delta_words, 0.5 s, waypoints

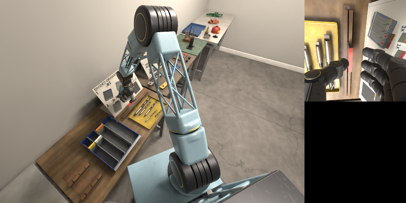R -202 814 683, -7 100 6, -84 -10 54, 27, tips 0 -26 176, 30 24 178, 0 23 178, -30 24 178. Camera 942, 0 78 63, 100 0 0

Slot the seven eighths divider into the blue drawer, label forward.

R right 13 down 8 away 15 tipnear 3 tipright 2 open 1t500500499i500500500m500500500r500500500
